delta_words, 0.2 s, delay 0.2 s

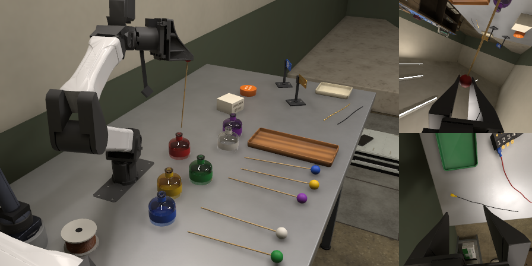R -124 494 203, -6 100 3, 41 0 91, 75. L -32 319 1020, 91 13 40, -42 17 89, 24. Camera 608, 0 47 88, 100 0 0

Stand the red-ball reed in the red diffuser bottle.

L right 1 down 7 near 1 tipaway 1 cw 3 tipleft 1 close 1
